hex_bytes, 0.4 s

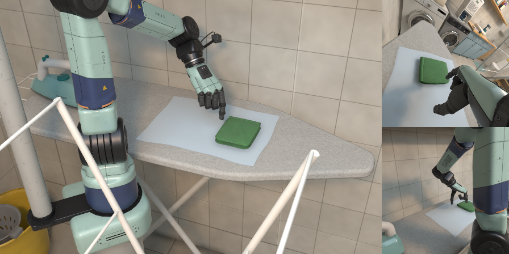R 35 752 1156, 0 100 0, 57 0 -82, 53, tips 15 0 125, 15 94 126, 6 44 74, -10 40 66, -22 39 60. Camera 1699, -2 58 82, 100 3 0

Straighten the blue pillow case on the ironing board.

6B265F7E57F3810B6A70C800800800800800800800800800800800800800800800
